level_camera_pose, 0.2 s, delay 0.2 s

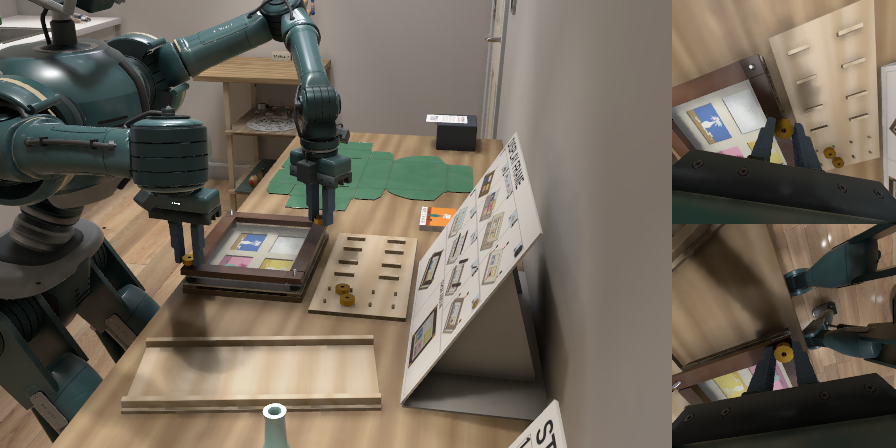R -250 522 1057, 0 100 0, -96 0 29, 24. L -28 496 1170, 0 100 0, 74 0 -67, 25. Base. Camera 588, 0 40 92, 100 0 0
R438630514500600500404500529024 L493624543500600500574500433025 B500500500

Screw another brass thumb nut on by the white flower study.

R438631514500600500404500529012 L492624561500600500596500471012
